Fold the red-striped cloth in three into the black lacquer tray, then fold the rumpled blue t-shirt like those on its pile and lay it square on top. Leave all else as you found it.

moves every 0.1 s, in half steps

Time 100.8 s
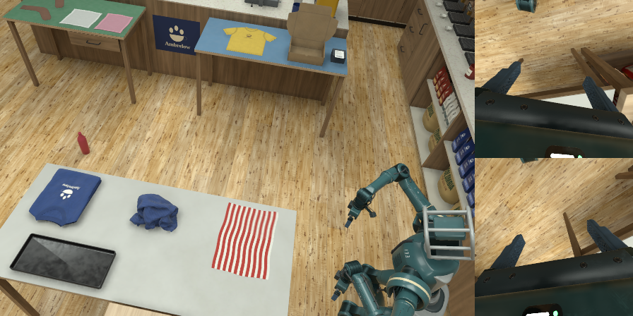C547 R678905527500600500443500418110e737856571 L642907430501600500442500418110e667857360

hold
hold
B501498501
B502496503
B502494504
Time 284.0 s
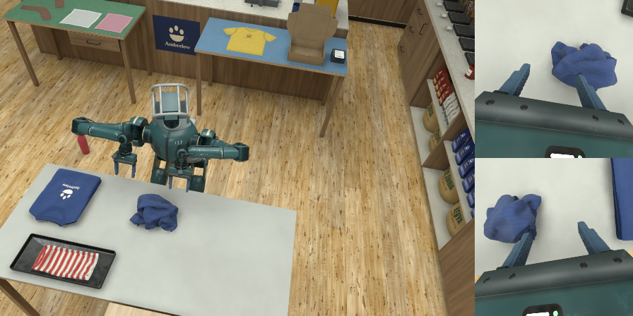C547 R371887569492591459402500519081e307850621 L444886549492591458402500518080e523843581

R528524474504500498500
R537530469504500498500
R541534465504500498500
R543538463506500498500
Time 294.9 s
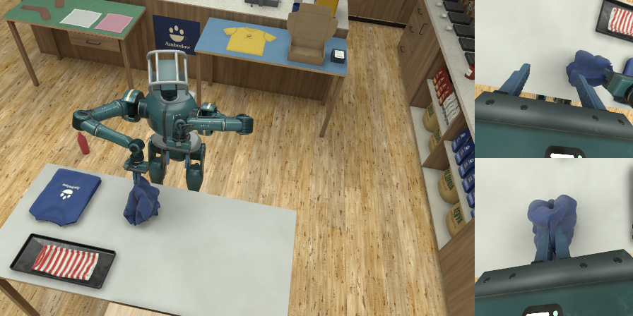C547 R392874548494594467402500518008e326810593 L444837549492591458402500519080e523793581

hold
hold
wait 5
R500494498498500500500 L502500500500500502500
R500490498 L504502498500498504500
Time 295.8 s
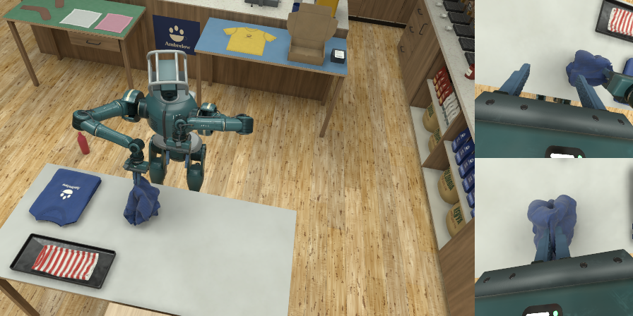C547 R392874548494594466402500518008e326810593 L445837549492590458402500518080e524793581

R500482496496498500500 L508504495500498506500
R500474494492498501500 L513506493499496508503
R503468492490498501500 L515508491499496512500
R503462490490498499500 L519510491499496516500
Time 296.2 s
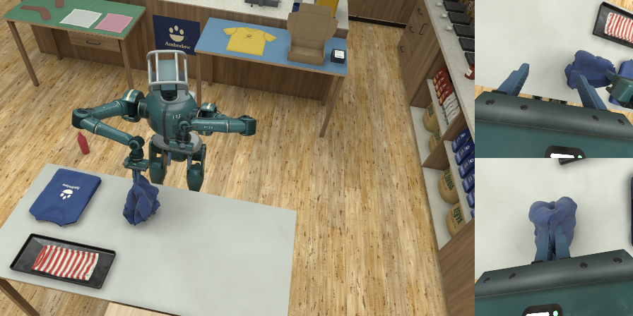C547 R392870547494592462401501517008e326807594 L447838547488590458401495516083e528796582

R503454488488496499500 L523512488499494518500
R503448486486496501500 L523512486498492520500
R501444486484496501500 L523512486498492520500
R503440484482496501500 L527514484498492522503
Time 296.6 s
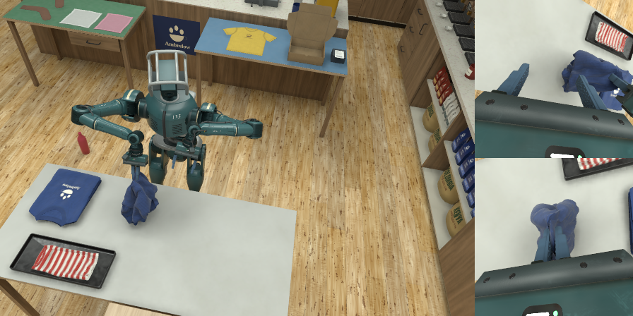C547 R393860544495588453401502514008e325804596 L451840545478587456402481512083e537804586

R503438484482494501500 L527514484498492524500
R503436484482494501500 L527514484498492524500
R503434482480494500500e499474518 L527516484498492524500
R503434482480496500500e501474518 L527516484498492526500
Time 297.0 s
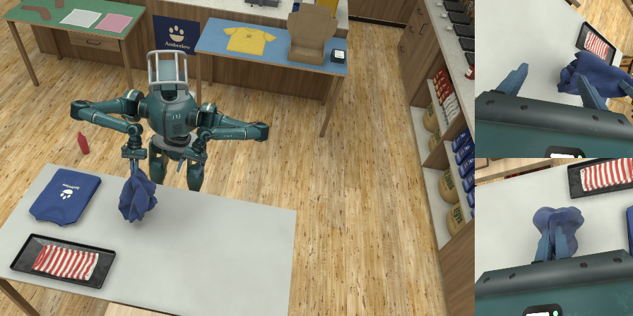C547 R394844540497580440400504509008e325799600 L458844541464580453408462505086e547815593

R503434482482496501500e499480516 L527514486498490526500
R505434482482494499500e499484514 L527514484498490524503
R503434482480494498500e497484514 L523514486498492524500
R503436484480494500500e499484512 L521514488498492524500
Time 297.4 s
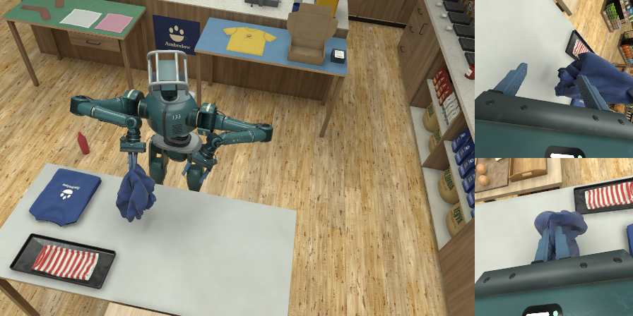C547 R394832537500572431400505505008e325795603 L463847538454573449415447501089e553825602

R503440484482496501500e501486510 L517514487498492522500
R505444484484496501500e501488508 L515514489498492522500
R505446484484494501500e503490508 L513512491498492522500
R505444484484494501500e501490508 L513512491498492520503
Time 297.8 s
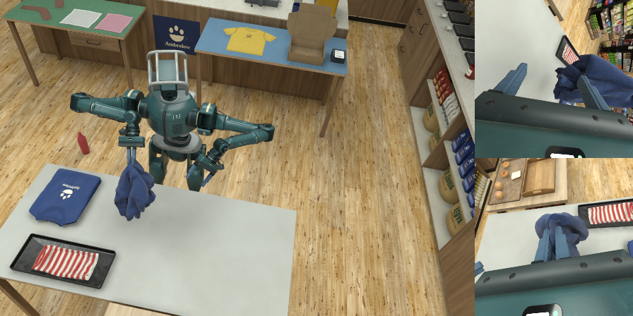C547 R395818533502561421400505500008e325792605 L467850535445562445427432496089e556831610

R505440484484496499500e504490506 L513512493498492522500
R507438483482496499500e506488506 L511512493498492524500
R508436481480494500500 L511514491498492524500
R508434481480494500500 L511514491498492524500
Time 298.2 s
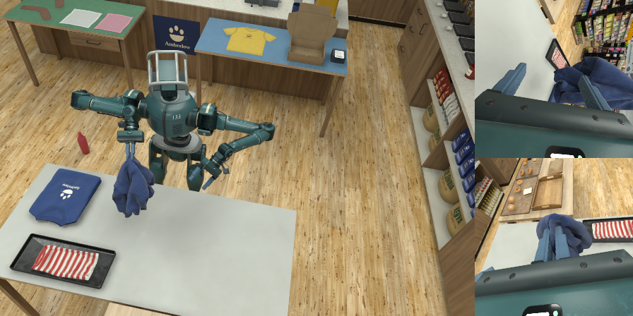C547 R397804529506550414400504496008e326790606 L469853533438551440440420493092e558836617

R508434481482494501500 L511514491498492524500
R510434481480494500500 L511516493498492526503
R510434481480494500500 L511516493498490526500
R510434481480494500500 L511514493498490524503
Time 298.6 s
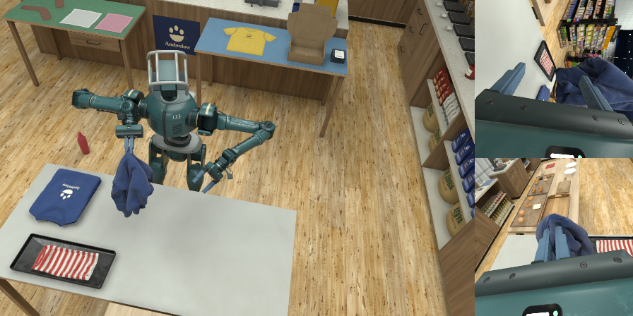C547 R399792525509539409400503492008e328788606 L471856532434540436455411491096e559839623

R508436481482496499500e510488503 L511514493498492524500
R507440483482496499500e510488503 L511514493498492524500
R509442485482494501500e510492501 L511512493498492522500
R507446485484494501500e508494499 L509512493500494520500
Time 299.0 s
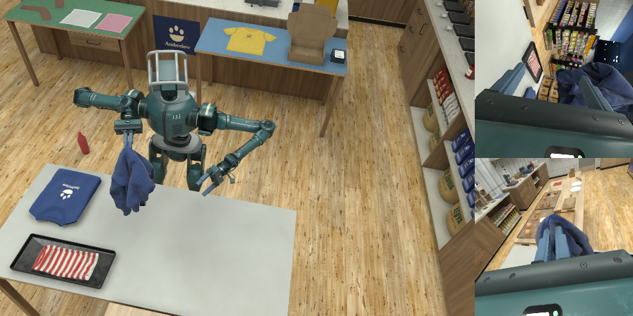C547 R401777520513526404401502487008e330786606 L474859530432525431474404490096e559840626

R505452486486496499500 L506510494499494518503
R505458488486498499500 L504510496499494516500
R507464490488498501500 L506508496499496512500
R507470492492496501500 L506506496499496510500e498504502
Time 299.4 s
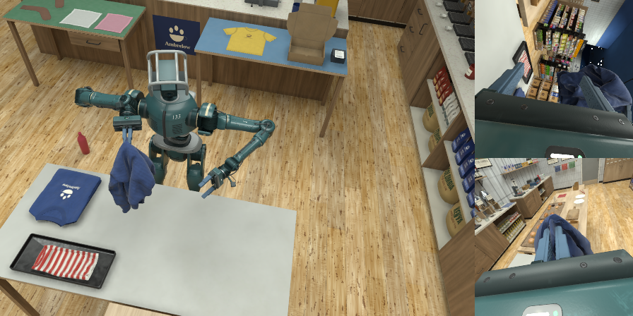C547 R402768518515516402401500485008e332785606 L475862529433517428487401490099e559840626

R502480494494498500500 L504504498499498508500
R500488496 L502502498
L500500500500500502500
R500498500498498500500 L500500500
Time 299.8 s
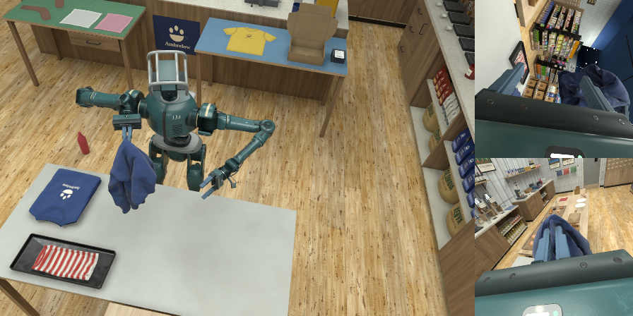C547 R402765517515514402401500484008e333785605 L476862529433514427490401490099e559841626

hold
hold
hold
hold
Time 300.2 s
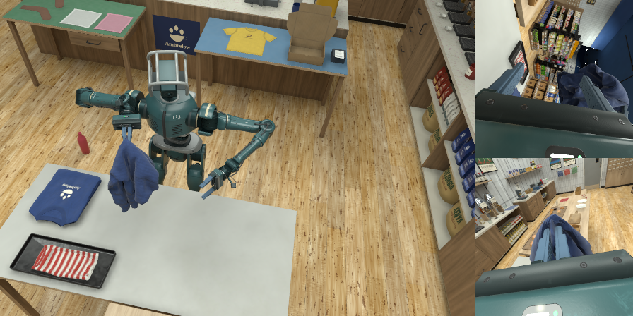C547 R402765517516513402401500484008e333785605 L476862529433514427491401490099e559840626

hold
hold
hold
hold
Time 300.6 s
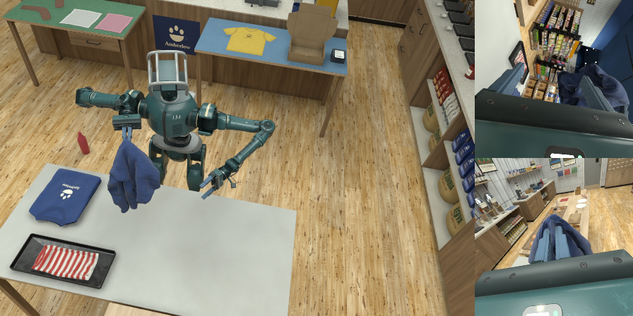C547 R402765517516513402401500484008e333785605 L476862529433514427491401490099e559840626

hold
hold
hold
hold
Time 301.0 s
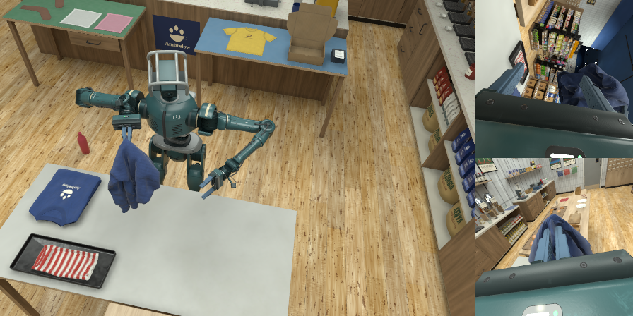C547 R402765517516513402401500484008e333785605 L476862529433514427491401490099e559840626

hold
hold
hold
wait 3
R506502500
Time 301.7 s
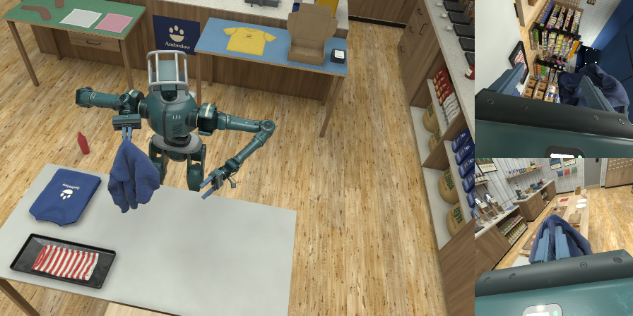C547 R402765517516513402401500484008e333785605 L476862529433514427491401490099e559840626

R514508499
R524514496
R535520495
R543526493
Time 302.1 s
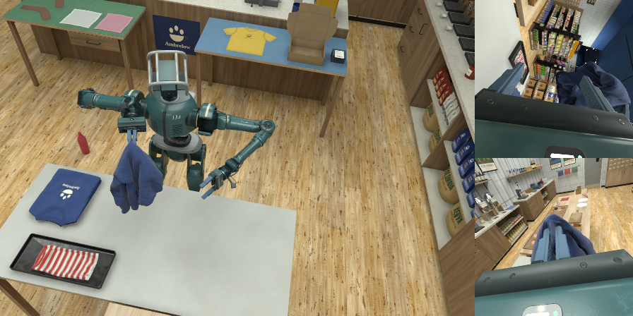C547 R407768516516514402401500484008e336785603 L476862529433514427491401490099e559840626

R549530492e531494482
R555532490
R557532492
R557536490
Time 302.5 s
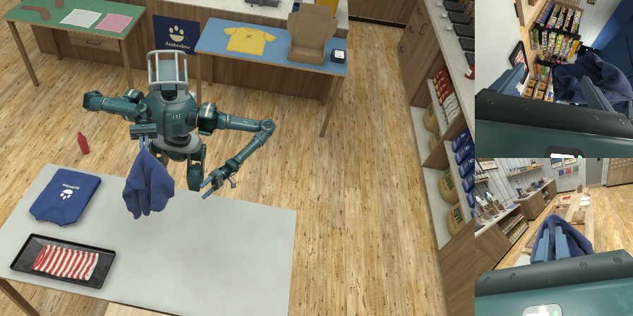C547 R420776514516513402401500484008e343784599 L476862529433514427491401490099e559840626

R557536490
R555534492
R551530492
R545526493e539502489
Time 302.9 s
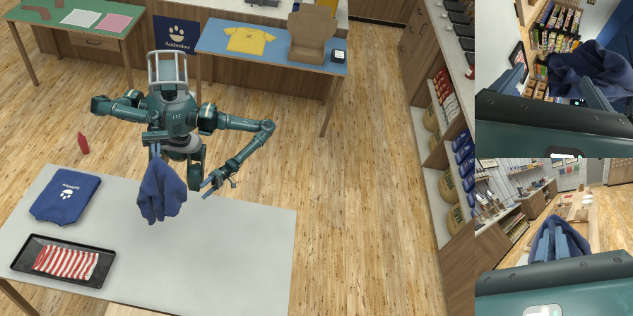C547 R432783512516514402401500484007e353786594 L476862529433514427491401490099e559840626

R537522495
R526514498
R516510497
hold
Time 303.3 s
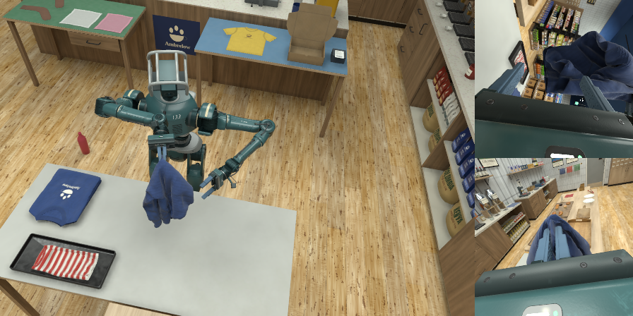C547 R437786511516513402401500484007e358787592 L476862529433514427491401490099e559840626

hold
hold
hold
hold
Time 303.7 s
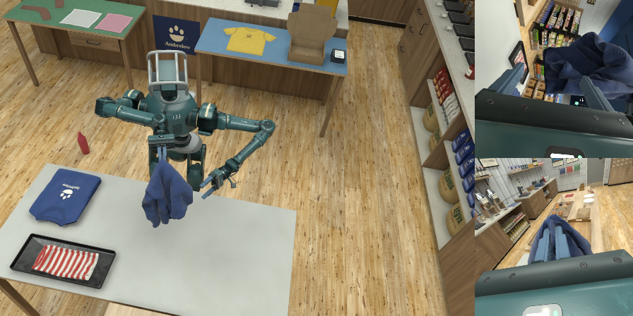C547 R437786511516513402401500484007e359787592 L476862529433514427491401490099e559840626

hold
hold
hold
hold
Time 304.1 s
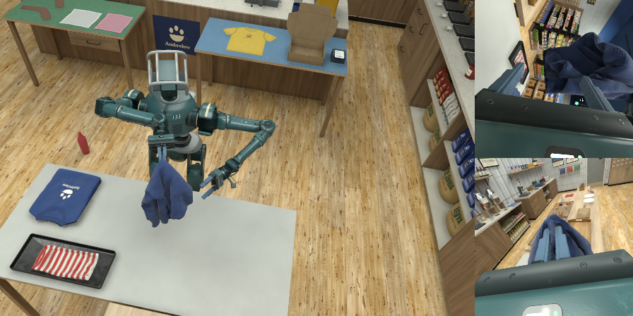C547 R437786511516513402401500484008e358787592 L476862529433514427491401490099e559840626

hold
hold
hold
hold
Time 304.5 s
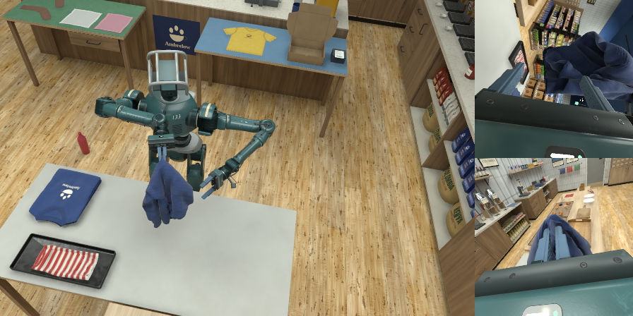C547 R437786511516513402401500484007e358787592 L476862529433514427491401490099e559840626

hold
hold
hold
hold
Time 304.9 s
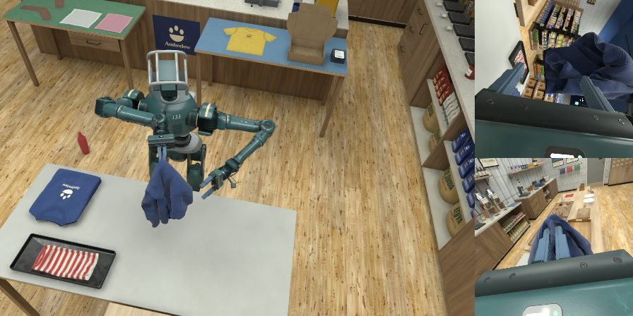C547 R437786511516513402401500484008e358787592 L476862529433514427491401490099e559840626

hold
hold
hold
hold
hold
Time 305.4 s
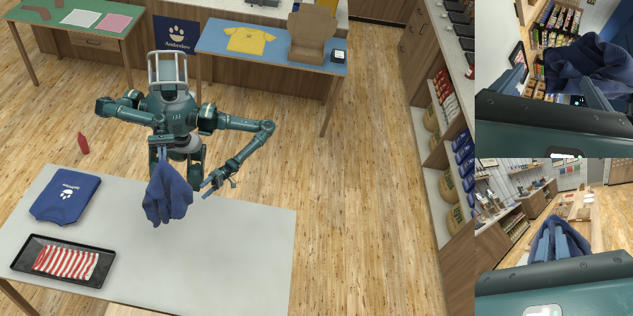C547 R437786511516513402401500484007e358787592 L476862529433514427491401490099e559840626

L498500500502500502500
R498498498 L496500500502500504500
R494498494500502500500 L494500502504498506500
R493498489500504500500 L494500502505498510497
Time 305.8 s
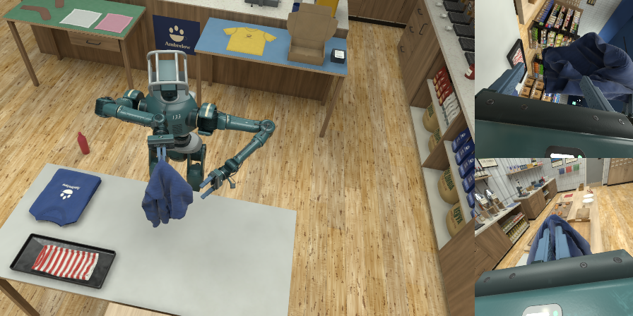C547 R436786510515514402401500485007e359787592 L475862529433513427495401488099e559840626

R491496487 L490502503507498515500
R489496487498504500500 L488502503509498519500
R487496485498506500500 L486502503508496521500
R487496483500504500500 L484502503510496523500
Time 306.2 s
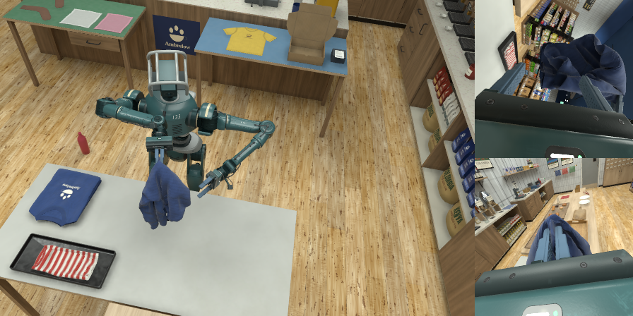C547 R434785507512513402401500488008e359787592 L472863529433507426509402482096e559839623

R485494481500504500500 L482502503512498525500
R483494481498506500500 L480502502512498525500
R485494481498506500500 L480502502512498527497
R485494481500506500500 L480500502512496527500
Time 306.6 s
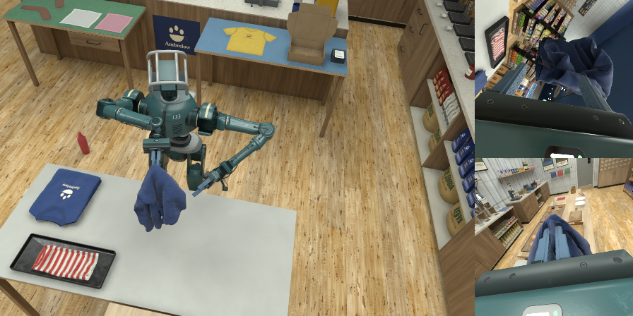C547 R430784502508513401400500492008e360788591 L468863530434501425529408473093e558838618

R485494483500506500500 L480500504512496527500
R485494483498506500500 L480502504512498529500
R485494483498506500500 L478500504512498529500
R487496483500506500500 L478500502512496527497
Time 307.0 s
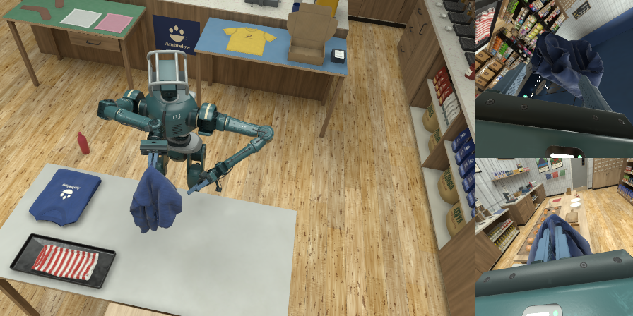C547 R427783498503513401400500497008e361789591 L463863531436494423548419466090e557837611

R487496485500504500500 L480500502512496525500
R489496487498504500500 L480500502510498523500e490504471
R489496489498504500500e506498500 L478498502510498523500e488508469
R491498489500504500500e506494500 L474498500510498523500
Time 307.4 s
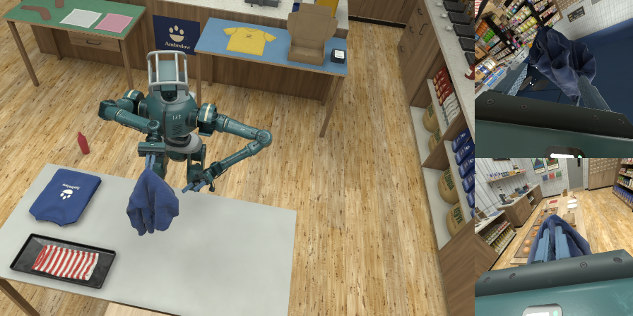C547 R425782495500512401400500500008e363789590 L458863531439489421563433461090e554837604

R491496491500504500500 L470496498510498525500
R491498489500504500500 L466496495512498525497
R491496489500504500500 L464494493512496527500
R491496489498504500500 L463494491512496527500
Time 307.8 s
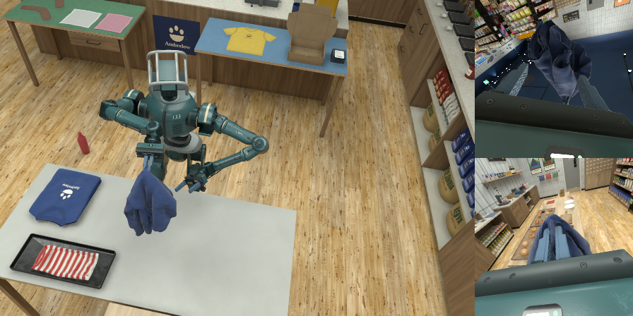C547 R423782493497513401400500503007e364789590 L451862530444485419576450457087e549838593

R489496491498504500500 L461494487512496527500
R489498491500504500500 L459494487512498527500
R491498491500504500500 L459494487512498527500
R493498491500504500500 L459494487512496527497
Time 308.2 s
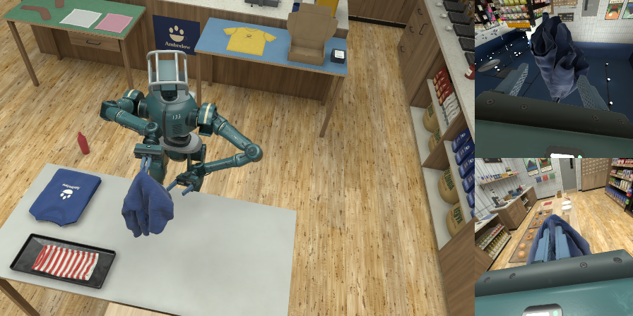C547 R421782491494513401400500506007e365789590 L443861527449482416584468456087e540841581

R493496491498504500500 L461494487512496525500
R491496491498504500500 L463494487510498523500
R492498493 L467494487508498521500
R494498496500502500500 L471496488509498519497
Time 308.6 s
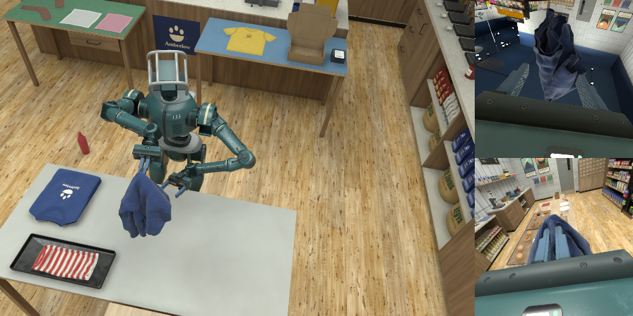C547 R419781489492512401400500508007e366790589 L434859524455479413589489456081e531845572

R494498496 L475496490509498517500
R496498496500502500500 L479496492507500515500
L484498495503500508500
R498498500 L490498495502498504500
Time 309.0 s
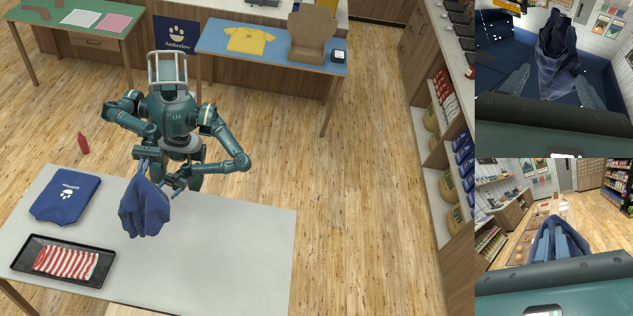C547 R418781489491513401400500509007e366790589 L430859522457479412590499457081e526847569

Le492496493
hold
hold
hold
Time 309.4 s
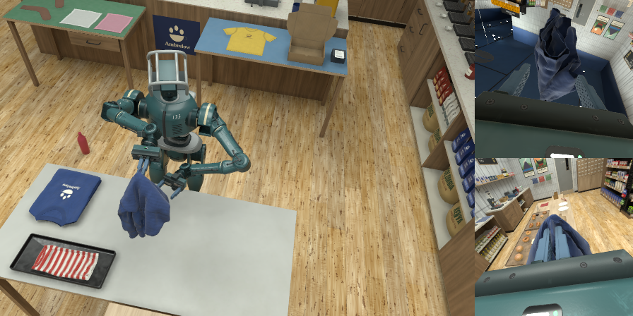C547 R418781489491513401400500509007e366790589 L430859522458480412590500457081e525847568

hold
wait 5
R500494500498502500500 L500500500500500502497
R500490502498500500500
R500482504496498500500 L500502498498500502500
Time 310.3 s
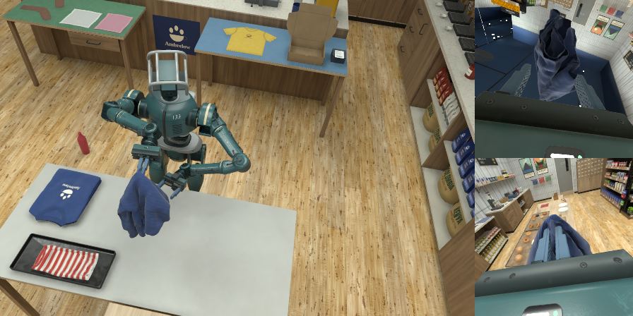C547 R418779489491512401400500509007e366790589 L430859522458479412590500457078e525847568

R500474506494498500500 L500502496
R500468506494498500500 L500504494496498500500
R499462508492498501500 L501504492494498502497
R497458508492496501500 L501504492496498502500
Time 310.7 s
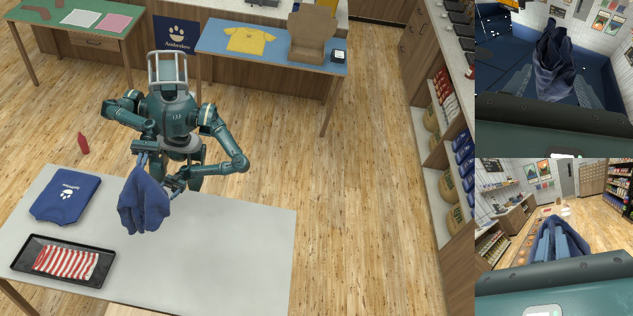C547 R418773490492507401400500508007e366788590 L430859521459476412591500458075e524848567

R497456510490496501500 L500504494496498502500
R499456510490496499500 L500504494496498504500
R501454510490496499500 L501506492496498504500
R499456508492496501500 L501504492496498502500
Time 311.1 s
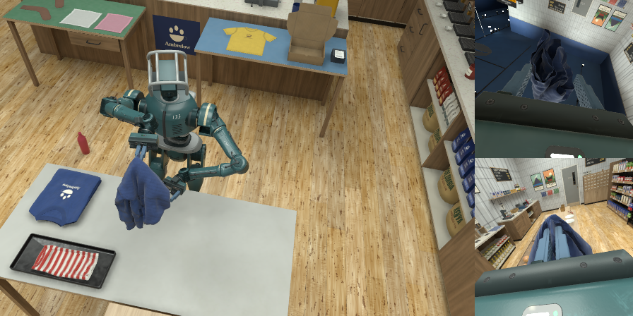C547 R418764492495501400400501505007e365786592 L430861519461472412591500459075e522850567

R497460508492496501500 L500504494496498502497
R497466508492498499500 L500502494496498502500
R498472506494498500500 L500502494498498502500
R500480504496498500500 L502502496498498502500
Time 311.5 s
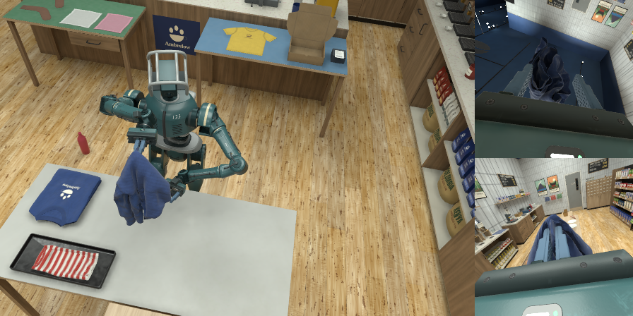C547 R417756494498495400400500502007e364784594 L430861518463469412592501461072e521851567

R500486502
R500492502
hold
R500500500498500500500
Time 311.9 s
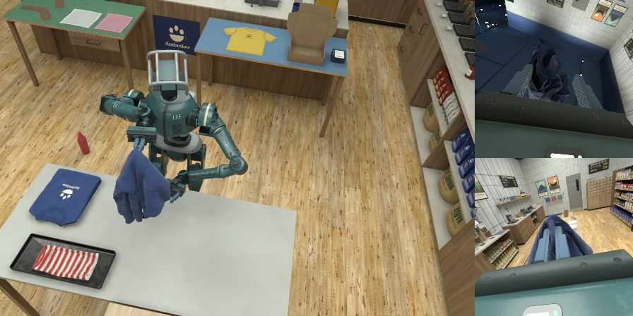C547 R417754494498495400400500502007e364784594 L430861517463469412592501461072e521851567

hold
hold
hold
hold
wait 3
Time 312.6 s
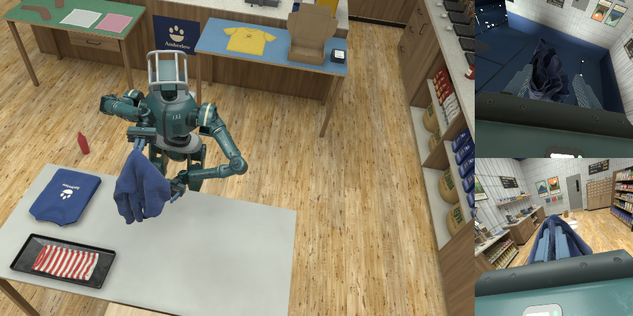C547 R417755494498494400400500502007e364784594 L430861517463469412592501461072e521851567

L498500498
L494500494498500500500
L487500485
L478500474496500502500
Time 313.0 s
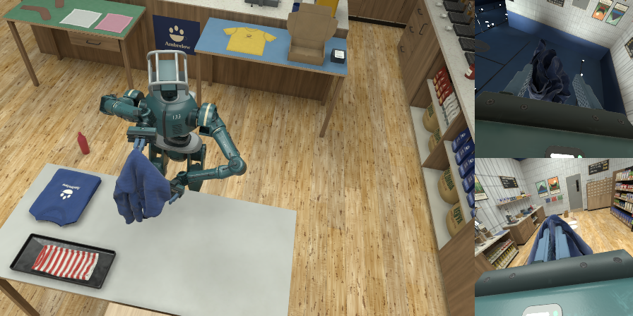C547 R417755494498494400400500502007e364784594 L428861515463468413592500461072e520852566

L471500464494500502500e465500481
L464500453494502504500e456500479
L458500445494502504500
L454500442492502503500
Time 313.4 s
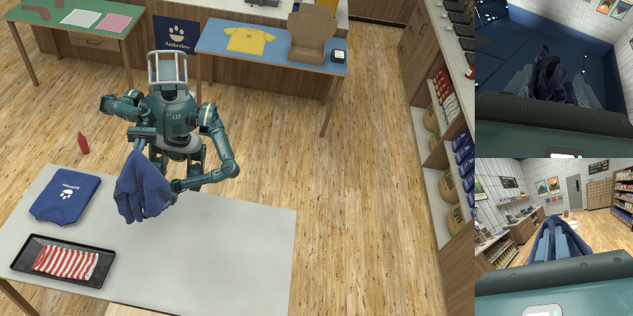C547 R417755494498494400400500502007e364784594 L420861504463462415592500460072e511852562

L452500440492502503500
L452500440492502503500e437506483
L454500444492500503500e437504485
L460500451494500502500
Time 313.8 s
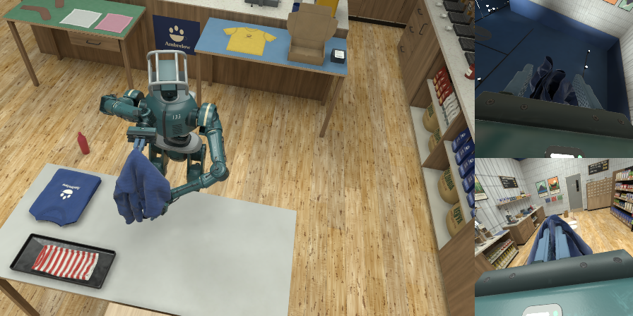C547 R417755494498494400400500502007e364784594 L411861493463456418591500459072e497854558

L467500459496502502500
L478500470496502502500
L485500481
L493500491
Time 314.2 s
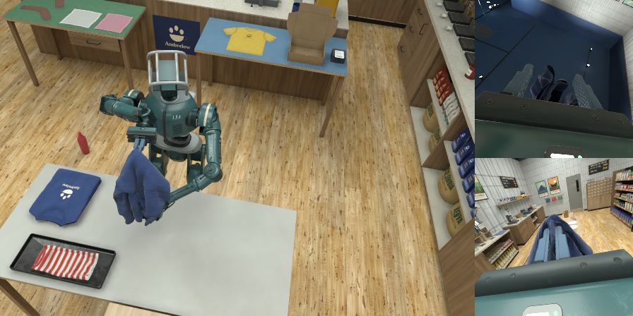C547 R417755494498494400400500502007e364784594 L405861486463453420591500458072e489856557

L498500498
hold
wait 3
L496498496498504502494
L493494487494510504490
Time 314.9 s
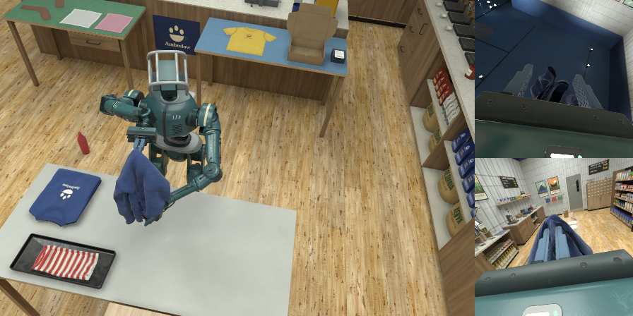C547 R417755494498494400400500502007e364784594 L405861485462453420590500457070e488856557

L488488479492518505500
L484482475489522507496
L482480473487524509500
L482480473487524509496
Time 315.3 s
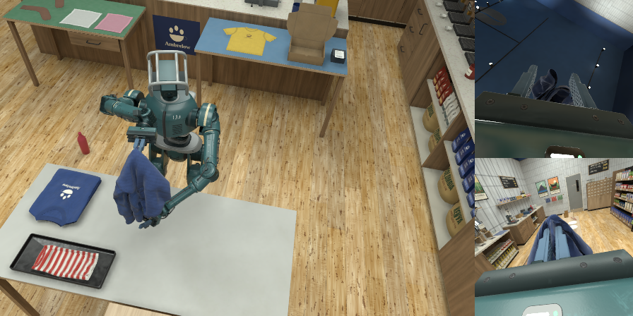C547 R417755494498494400400500502007e364784594 L402858480454444431583501444058e483856557

L484478475492520505500
L487476481496514504500
L493474487498508502500e482482497
L496470494
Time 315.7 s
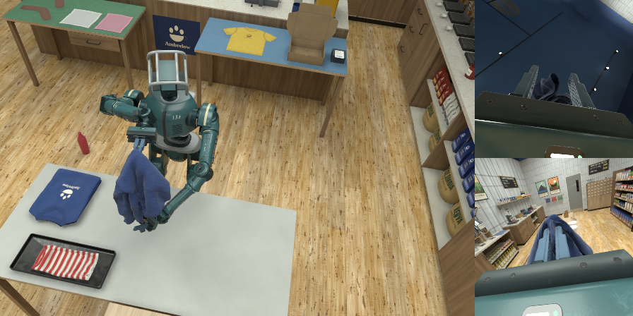C547 R417754494498494400400500502007e364784594 L399853476448440439576500435054e476854556

L498464494
L498462494
L498462496
L496464498
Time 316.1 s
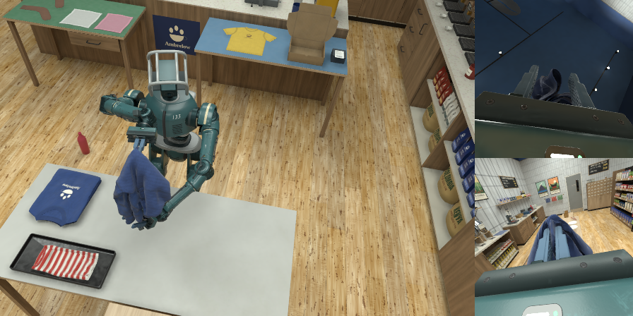C547 R417755494498494400400500502007e364784594 L398845474448440439576500435054e478849555

L498472498
L498480500
hold
hold
